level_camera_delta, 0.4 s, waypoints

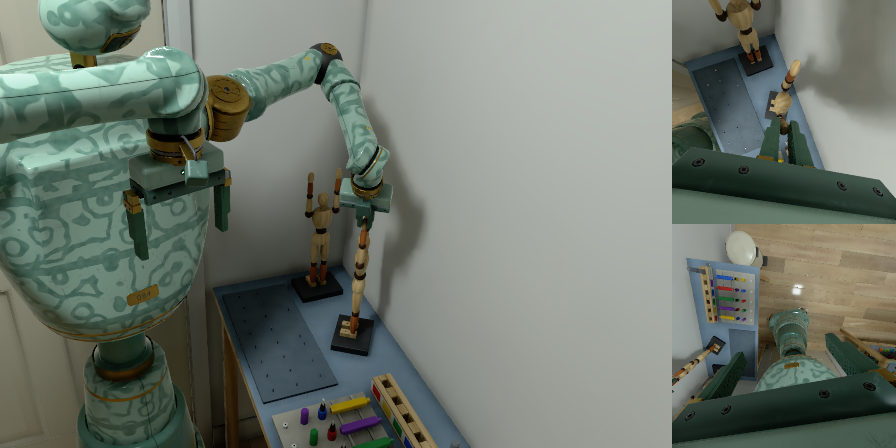R -176 435 671, 0 100 0, -74 1 -67, 110. L 119 686 1162, 8 92 37, 98 -1 -18, 12. Base. Camera 1080, 4 51 86, 100 -7 0

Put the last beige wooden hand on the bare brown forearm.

R500500500 L500505500500500500488 B500500500
